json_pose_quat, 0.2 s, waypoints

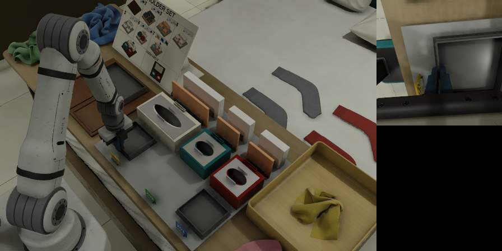R 402 218 28, 0 0 -100, 100 2 0, 3. Camera 32 -579 1145, 43 49 -76, 76 -66 0
{"arm": {"position": [0.402, 0.218, 0.028], "rotation": [0.000, 0.699, 0.715, -0.003], "gripper": 0.003}}

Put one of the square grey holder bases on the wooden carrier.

{"arm": {"position": [0.401, 0.224, 0.046], "gripper": 0.000}}
